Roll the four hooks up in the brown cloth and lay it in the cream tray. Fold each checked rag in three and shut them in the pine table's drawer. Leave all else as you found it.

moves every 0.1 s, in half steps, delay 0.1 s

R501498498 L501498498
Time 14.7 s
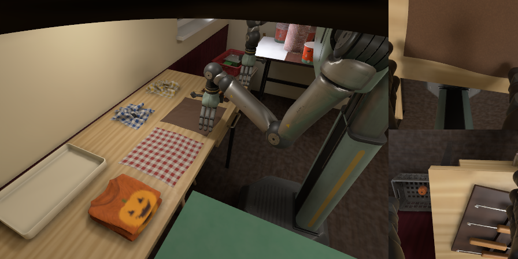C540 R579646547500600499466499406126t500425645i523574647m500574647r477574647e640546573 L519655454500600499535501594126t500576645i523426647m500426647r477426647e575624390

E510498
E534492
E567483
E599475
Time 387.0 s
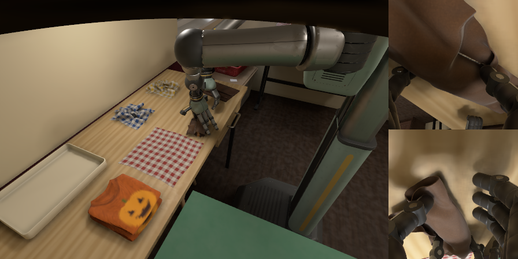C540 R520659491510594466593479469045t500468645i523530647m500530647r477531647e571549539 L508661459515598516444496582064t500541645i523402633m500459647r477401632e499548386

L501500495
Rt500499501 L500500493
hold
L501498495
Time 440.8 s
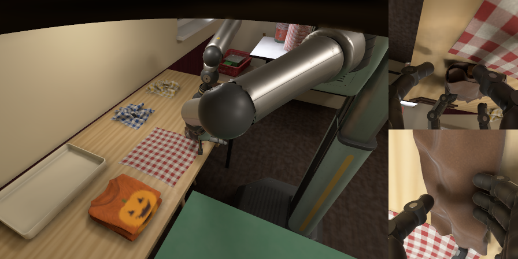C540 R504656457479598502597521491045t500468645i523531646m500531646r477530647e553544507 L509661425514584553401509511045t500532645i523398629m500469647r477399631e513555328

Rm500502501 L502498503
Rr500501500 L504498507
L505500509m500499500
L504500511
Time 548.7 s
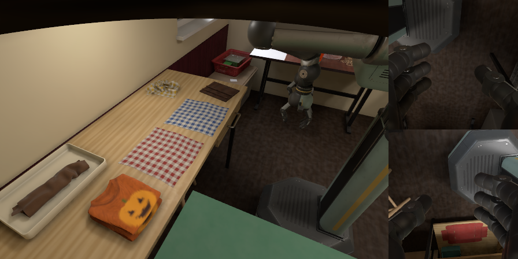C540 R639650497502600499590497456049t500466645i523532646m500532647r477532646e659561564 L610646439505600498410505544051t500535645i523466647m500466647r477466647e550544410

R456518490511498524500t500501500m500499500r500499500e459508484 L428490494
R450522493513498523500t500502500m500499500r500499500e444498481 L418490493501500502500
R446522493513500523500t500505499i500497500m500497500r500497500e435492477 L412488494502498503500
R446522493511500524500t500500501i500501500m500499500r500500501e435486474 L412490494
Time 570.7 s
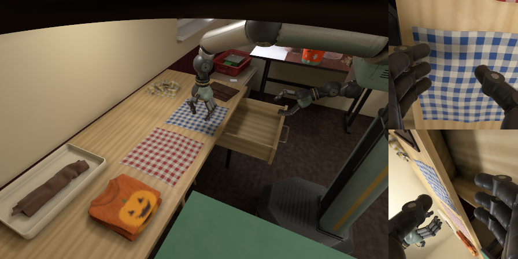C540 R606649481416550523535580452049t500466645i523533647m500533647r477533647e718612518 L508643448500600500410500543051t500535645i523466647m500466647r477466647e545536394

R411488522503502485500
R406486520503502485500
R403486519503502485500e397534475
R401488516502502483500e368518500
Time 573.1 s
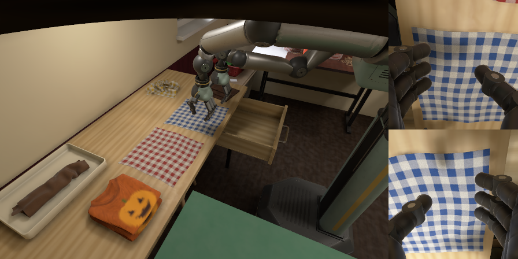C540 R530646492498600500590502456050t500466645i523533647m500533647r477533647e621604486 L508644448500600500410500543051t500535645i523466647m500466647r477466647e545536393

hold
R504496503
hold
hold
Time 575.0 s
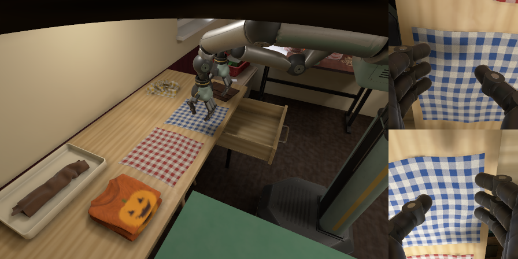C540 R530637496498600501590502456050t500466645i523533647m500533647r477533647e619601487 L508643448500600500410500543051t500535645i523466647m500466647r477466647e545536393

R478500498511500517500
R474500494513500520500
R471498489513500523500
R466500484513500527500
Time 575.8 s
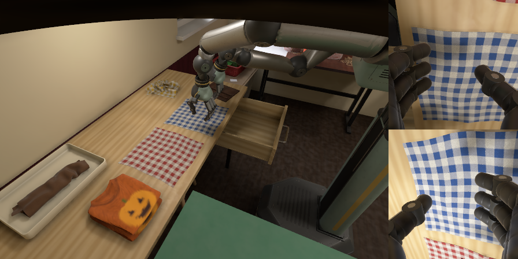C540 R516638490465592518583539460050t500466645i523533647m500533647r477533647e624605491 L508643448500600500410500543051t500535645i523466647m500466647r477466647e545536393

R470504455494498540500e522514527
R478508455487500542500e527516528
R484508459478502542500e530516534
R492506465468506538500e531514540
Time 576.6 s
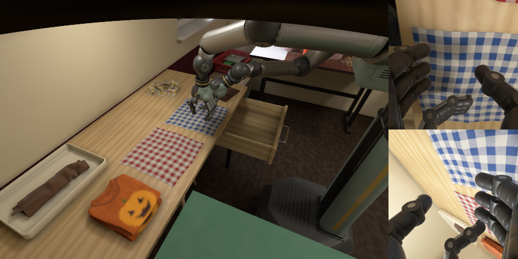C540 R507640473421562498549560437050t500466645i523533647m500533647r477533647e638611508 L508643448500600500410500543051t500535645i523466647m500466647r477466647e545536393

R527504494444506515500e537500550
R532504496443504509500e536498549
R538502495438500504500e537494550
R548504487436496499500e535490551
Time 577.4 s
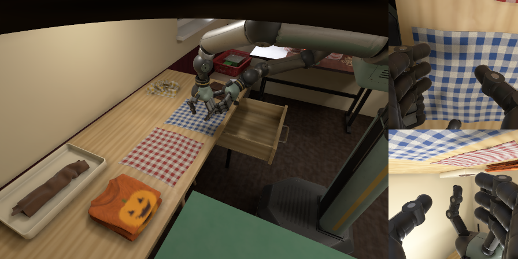C540 R524641466421539453548492413050t500466645i523533647m500533647r477533647e652609528 L508643448500600500410500543051t500535645i523466647m500466647r477466647e545536393

R554494432479448482500e443446529
R534492438498444492500e417438516
R518492454513448499500e410434502
R510490469520450503500e409428493
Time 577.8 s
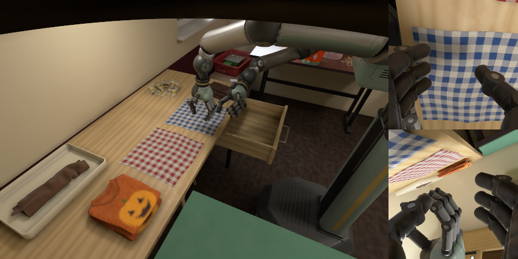C540 R537640451451536421575470441050t500466645i523533647m500533647r477533647e639595535 L508643448500600500410500543051t500535645i523466647m500466647r477466647e545536394

R507488484523454505500e412424489
R506488499523458505500e420422487
R506486510524462503500e425420484
R504488523526468497500e434420479
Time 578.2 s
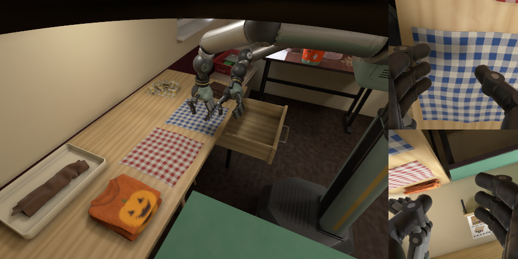C540 R538639448475547415590479462050t500466645i523533647m500533647r477533647e626583534 L508643448500600500410500543051t500535645i523466647m500466647r477466647e545536393

R501490531528472496500e438420475
R501494538531476494500e441420468
R500502546537484489500e446424461
R497510552542490488500e451428456
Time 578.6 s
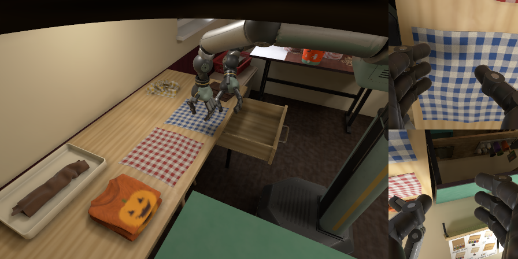C540 R539638456496567426596482479050t500466645i523533647m500533647r477533647e611562528 L508643448500600500410500543051t500535645i523466647m500466647r477466647e545536393

R495514557544496489500e456436454
R494514563547502490500e462442452
R491512567548506492500e467450449
R488506566544508494500e472460449
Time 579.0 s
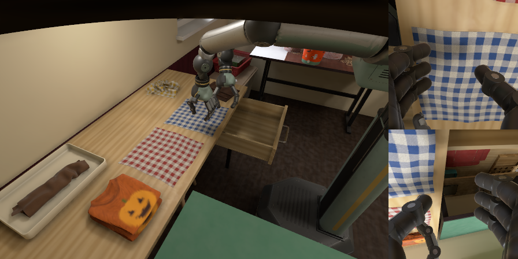C540 R538642467503585448595482475050t500466645i523533647m500533647r477533647e605552522 L508643448500600500410500543051t500535645i523466647m500466647r477466647e545535393

R486500562542510497500e479468454
R486496562539510501500e480470461
R486490558533508502500e482474464
R486486553530508501500e486480462
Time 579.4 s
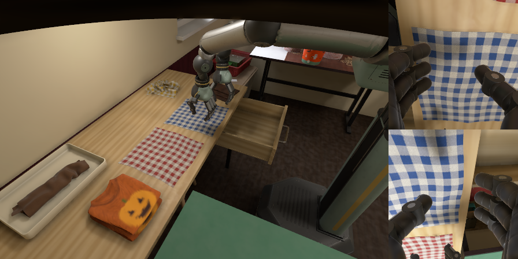C540 R534643482503597476593488464050t500466645i523533647m500533647r477533647e601544514 L508643448500600500410500543051t500535645i523466647m500466647r477466647e545535393

R491486542524506503500e489486467
R490484535520506503500e492488473
R492486527515504503500
R500494516511502503500
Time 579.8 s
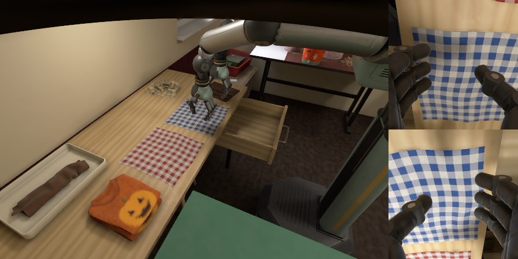C540 R531640492501600495591497458050t500466645i523533647m500533647r477533647e599539509 L507643448500600500410500543051t500535645i523466647m500466647r477466647e545535393

R500492509505502502500
hold
R503498501
hold
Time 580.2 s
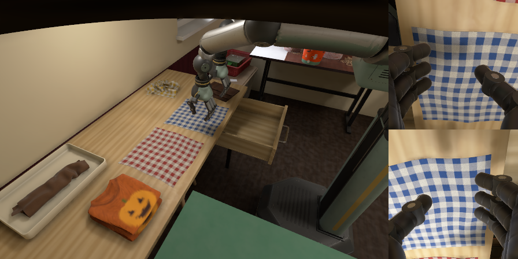C540 R530640495500600500590500457050t500466645i523533647m500533647r477533647e599538508 L508643448500600500410500543051t500535645i523466647m500466647r477466647e545536393

hold
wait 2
R507498501
hold
hold
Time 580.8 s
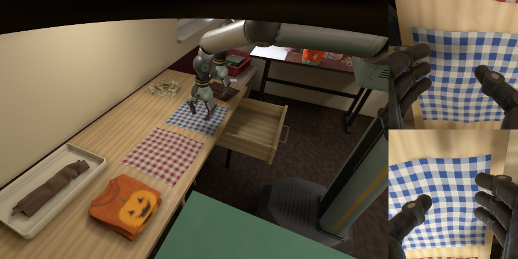C540 R530640495500600500590500457050t500466645i523533647m500533647r477533647e599538508 L508643448500600500410500543051t500535645i523466647m500466647r477466647e545536393

hold
R502510499 L504508503t500499500
R498524497t500501500 L503520505i500501500m500501500r500501500
R497536495i500499500m500499500r500499500 L500530509
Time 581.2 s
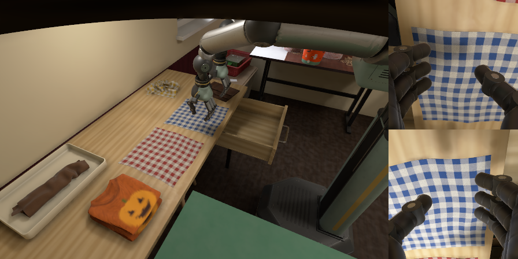C540 R530640495500600500590500457050t500466645i523533647m500533647r477533647e599539508 L508644449500600500410500543050t500535645i523466647m500466647r477466647e545536394

R494540494i500499500r500499500 L501534511i500502500m500502500r500502500
R494542494 L502536512
R494544494i500499500m500499500r500499500 L504538511500500500500t500499500
R496540493500500500500 L503534510
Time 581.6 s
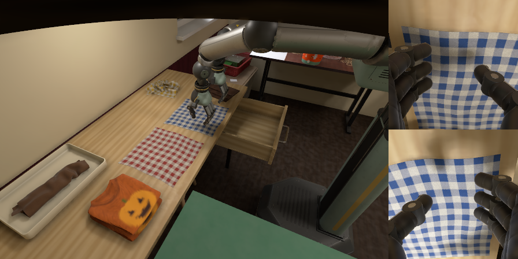C540 R528651493501600499590499456048t500466645i523532647m500532647r477532647e597549500 L508653451501600500410501543048t500534645i523468647m500468647r477468647e546543399

R497538495t500501500i500499500m500499500r500499500 L502532508500500500500
R498532497 L502526508t500499500i500501500m500501500r500501500
R501524497 L503524505
R503516498 L504516503500500500500
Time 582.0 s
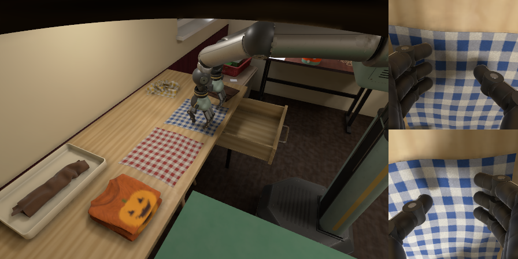C540 R527658493501600499590499456047t500467645i523532647m500532647r477532647e597556493 L507659453501600500410501543047t500533645i523468647m500468647r477468647e547548402

R506510499 L504510500
R506506499 L502506499
R507504501 L502506499e505522509
R507502501
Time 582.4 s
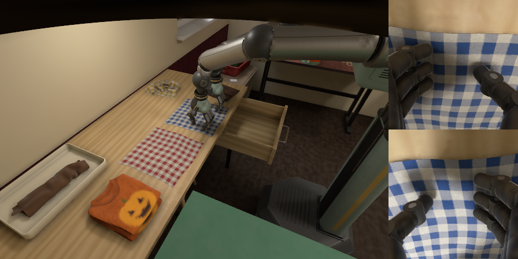C540 R526662492501600499590499456047t500467645i523531647m500531647r477531647e597559490 L507663453501600500410501543047t500533645i523469647m500469647r477469647e548550404

hold
hold
hold
L504500500
hold
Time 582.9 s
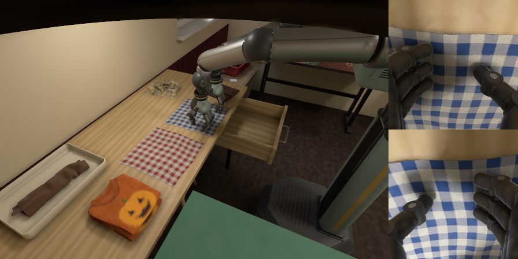C540 R526662492501600499590499456047t500467645i523531647m500531647r477531647e597560489 L507663453501600500410501543046t500533645i523469647m500469647r477469647e548552404

R508496502
Rr500499500
hold
hold
R506500499 L502502499
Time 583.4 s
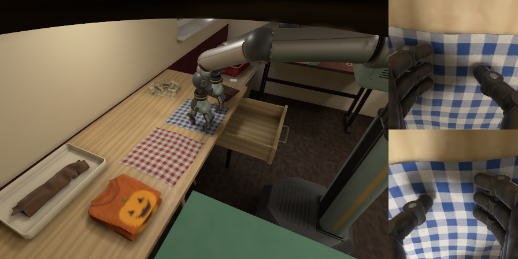C540 R526662493501600500590499456047t500467645i523531647m500531647r477531647e597559490 L507663453501600499410501543046t500533645i523469647m500469647r477469647e548552404

Rt500502500i500498500m500498500r500498500 Lt500498500i500502500m500502500r500502500
Ri500499500r500499500 Lt500497500i500501500
Rt500506499i500497500m500497500r500497500 Lt500493499i500503500m500503500r500503500
Rt500501500i500499500m500499500r500499500 Lt500499500i500501500m500501500r500501500
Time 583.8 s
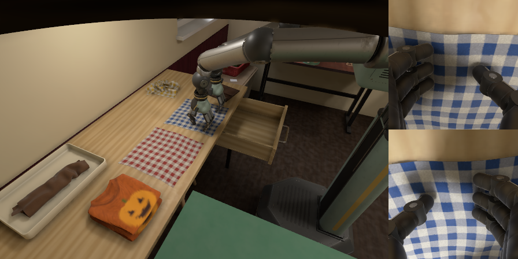C540 R527662492501600499590499456044t500469645i523530647m500530647r477530646e597560490 L507663453501600500410501543043t500531645i523469646m500470647r477470647e548552404

Rt500501500i500499500m500499500 Lt500495499i500503500m500503500r500503500
Lt500493498i500505499m500505499r500505499
Rt500501500i500498500m500498500r500498500
Rt500503500i500499500r500499500 Lt500492498i500506499m500506499r500506499
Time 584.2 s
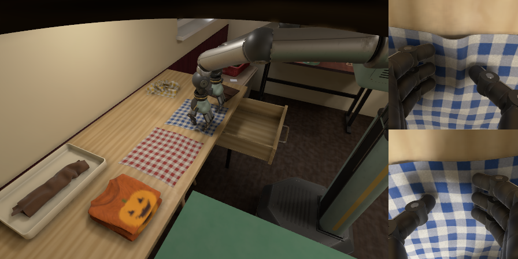C540 R526662492501600499590499456042t500470645i523529647m500529647r477529646e597560490 L507663453501600500410502543034t500525644i523473646m500473646r477474646e548552404

Rt500507498i500497499m500496499r500497499 Lt500496499i500503500
Rt500511497i500495499m500494499r500495499 Lt500499500m500502500r500502500
Rt500511497i500494499m500494499r500494499
Ri500495499m500495499r500495499 Lt500502502i500500501
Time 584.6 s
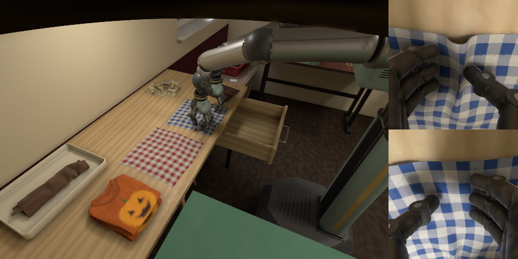C540 R526662492501600499590499456031t500477643i523526646m500525646r477525646e597560490 L507663453501600500410501543027t500522643i523476645m500476646r477477646e548552404

R507498501t500503500i500496500m500497500r500496500 Lt500503502m500499501r500500501
Rt500494503i500500501m500501501r500500501 Lt500502501i500499501r500499501
L504502500t500496499i500502500m500502500r500502500
Rt500494502 Lt500492498i500504499m500504499r500504499
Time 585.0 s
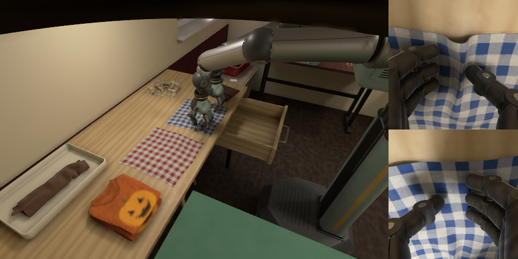C540 R527662492501600499590499456025t500479643i523523646m500522646r477522646e597560490 L507663453501600500410501543029t500523644i523476646m500476646r477476646e548552404

Rr500501501
Rt500501500i500499500m500499500r500499500 L502502499t500493498i500504499m500504499r500504499
Rt500503500 Lt500494499i500504500m500504500r500504500
Rt500507498i500497499m500497499r500498499 Lt500497499i500503500m500503500
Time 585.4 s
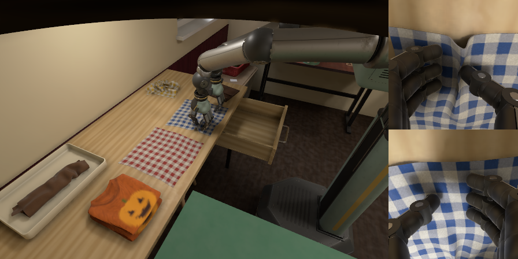C540 R527662492501600499590499456029t500476645i523523646m500522646r477522646e597560490 L507663453501600500410501543017t500515642i523480645m500480645r477481645e548552404

Rt500510497i500495499m500495499r500495499 Lt500499501i500501501r500502501
Rt500507498i500496499m500496499r500496499 Li500501501
Rt500498501i500501501m500501501r500501501 Lm500501501
Rt500497502i500499501m500499501r500499501 Lt500499500i500502500r500502500
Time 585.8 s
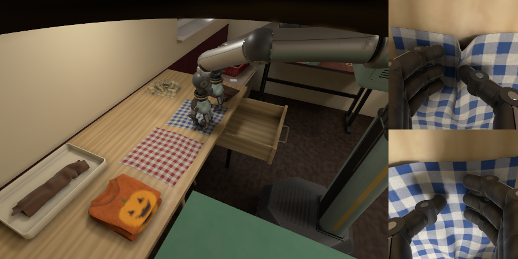C540 R527662492501600499590499456017t500484643i523519646m500519646r477519645e597560490 L507663453501600500410501543014t500514643i523482645m500482645r477482646e548552404

Rt500498502i500501501m500501501r500501501 Lt500495499i500504500m500504500r500504500
Rt500503500i500498500m500498500r500498500
Rt500500501i500498500 Lt500497499
Rt500502500 Lt500498500i500502500m500502500r500502500
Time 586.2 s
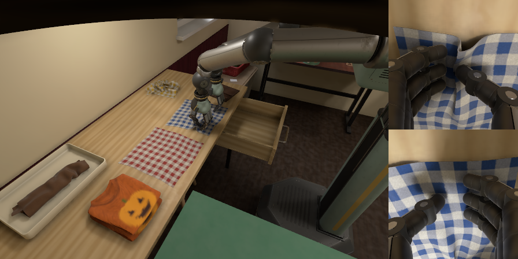C540 R527662492501600499590499456019t500482644i523519646m500519646r477519646e597560490 L507663453501600500410501543008t500511642i523485645m500485645r477485646e548552404

Rt500506498i500496499m500496499r500496499 Lm500502500r500502500
Rt500510496i500494498m500494498r500495498 Lt500498500i500502500
Rr500495499 Lt500496499i500503500m500503500r500503500
Ri500496499m500496499r500496499 Lt500495499
